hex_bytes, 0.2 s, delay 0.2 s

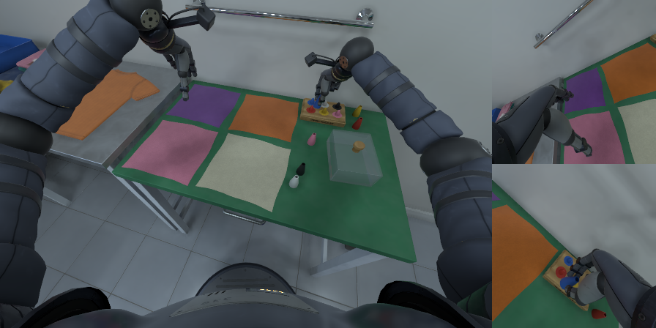R 270 402 586, 0 100 -1, 15 1 99, 14, tips 15 30 124, 23 59 125, 6 58 126, -10 42 56, -22 42 51. L -156 275 474, 0 100 0, 2 0 -100, 96, tips 15 12 123, 21 -106 124, 4 -106 125, -13 -107 122, -28 -104 102. Base. Head -1 54. Camera 1270, 0 81 59, 100 0 0

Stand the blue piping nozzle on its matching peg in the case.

808962801800800800FED800800800800800800800800800800800800800800800800800800800800800000800800800800800800800800800800800800800800800800800800800800
